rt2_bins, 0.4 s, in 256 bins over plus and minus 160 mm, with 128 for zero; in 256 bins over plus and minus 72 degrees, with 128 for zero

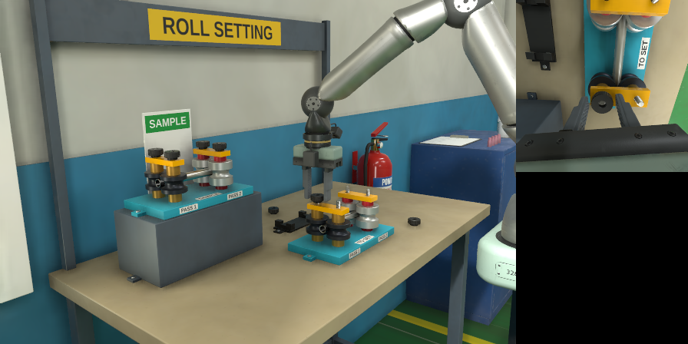R 236 -439 986, 0 -1 -100, -13 99 -1, 42. Base. Camera 1135 193 1272, -72 -66 -20, -67 74 -3

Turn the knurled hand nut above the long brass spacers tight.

0 128 128 128 129 129 219 158 128 128 128
